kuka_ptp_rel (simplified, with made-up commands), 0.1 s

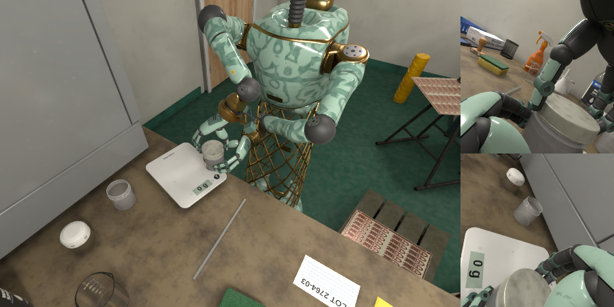R joints 122 -9 52 83 -78 -81 131, 428 -32 115, -1 0 -100, 61 -79 -1, 57, tips 13 4 104, 18 74 105, 3 73 105. L joints 73 10 58 112 -13 100 18, 423 -28 70, 68 -69 -27, -71 -70 1, 52, tips 14 -8 105, 17 -72 105, 3 -72 105. Torso joints 693. Camera 795 304 607, -55 -41 -72, -58 81 -2

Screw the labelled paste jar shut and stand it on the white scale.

R: GRIP(44.3)
R: SET_thumb({thumb_x -1.0, thumb_y -10.1, thumb_z 0.0})
R: SET_index({index_x -0.1, index_y 7.1, index_z 0.0})
R: SET_middle({middle_x -0.1, middle_y 4.1, middle_z 0.0})
L: GRIP(37.1)
L: SET_thumb({thumb_x -1.3, thumb_y 0.2, thumb_z 0.1})
